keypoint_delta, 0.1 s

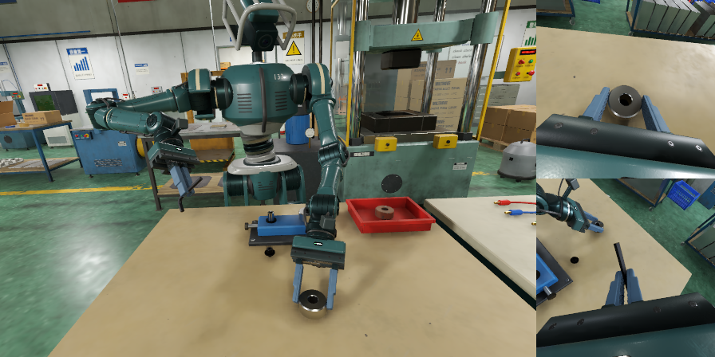R -203 228 568, 40 65 -65, -55 -40 -73, 7. L 67 410 410, -25 58 -78, -95 0 30, 56. Base. Camera 434, -2 34 94, 100 5 0

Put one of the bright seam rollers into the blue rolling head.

R500500500496497495504502505 L500493500509500497491500503 B500500500
